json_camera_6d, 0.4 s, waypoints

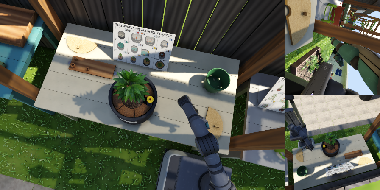R 347 216 1190, 1 96 27, 100 0 -6, 0, tips 54 80 67, 19 46 69, 4 47 72. Base. Camera 1395, 0 -28 -96
{"arm": {"position": [0.347, 0.216, 1.190], "rotation": [0.063, -0.275, 0.959, 0.998, 0.003, -0.065], "gripper": 0.000, "thumb": [0.054, 0.080, 0.067], "index": [0.019, 0.046, 0.069], "middle": [0.004, 0.047, 0.072]}, "base": [0.000, 0.000, 0.000]}

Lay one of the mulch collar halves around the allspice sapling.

{"arm": {"position": [0.398, 0.214, 1.214], "rotation": [0.369, -0.297, 0.881, 0.851, 0.489, -0.192], "gripper": 0.000, "thumb": [0.054, 0.081, 0.067], "index": [0.019, 0.047, 0.068], "middle": [0.004, 0.047, 0.072]}, "base": [0.000, 0.000, -0.001]}
